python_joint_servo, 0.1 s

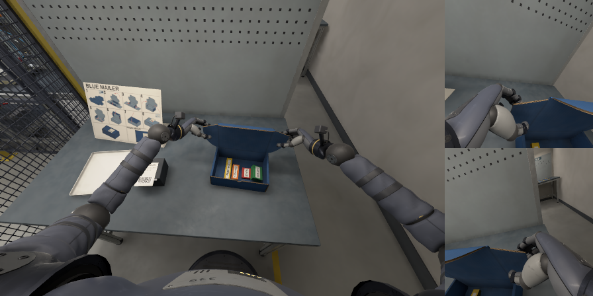R joints 27 54 -40 101 55 -28 68, 594 -208 176, 22 76 -61, 96 -27 1, 34, tips 15 21 125, 21 70 126, 4 71 126, -12 72 122, -27 75 110. L joints 26 29 -27 95 52 -46 48, 616 104 177, 11 -78 -61, -99 -13 -1, 33, tips 15 -23 124, 24 -70 126, 6 -71 125, -10 -40 66, -21 -39 60. Torso joints 823. Base. Head 4 51. Camera 126 6 679, 63 5 -78, 8 -100 0
right.servo_j([0.469, 0.947, -0.699, 1.768, 0.955, -0.495, 1.186])
right.gripper.move(0.034)
right.move_thumb(0.015, 0.021, 0.125)
right.move_index(0.021, 0.070, 0.126)
right.move_middle(0.004, 0.071, 0.126)
right.move_ring(-0.012, 0.072, 0.122)
right.move_little(-0.027, 0.075, 0.110)
left.servo_j([0.452, 0.507, -0.466, 1.658, 0.912, -0.797, 0.845])
left.gripper.move(0.033)
left.move_thumb(0.015, -0.023, 0.124)
left.move_index(0.024, -0.070, 0.126)
left.move_middle(0.006, -0.071, 0.125)
left.move_ring(-0.010, -0.040, 0.066)
left.move_little(-0.021, -0.039, 0.060)
torso.move(0.823)
base.move(0.000, 0.000, 0.000)
head.move(0.076, 0.889)

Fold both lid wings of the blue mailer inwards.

right.gripper.move(0.026)
right.move_thumb(0.015, 0.026, 0.125)
right.move_index(0.021, 0.064, 0.126)
right.move_middle(0.004, 0.065, 0.126)
right.move_ring(-0.012, 0.067, 0.122)
right.move_little(-0.027, 0.071, 0.110)
left.gripper.move(0.025)
left.move_thumb(0.015, -0.027, 0.124)
left.move_index(0.024, -0.064, 0.126)
left.move_middle(0.006, -0.066, 0.125)
left.move_little(-0.022, -0.039, 0.059)
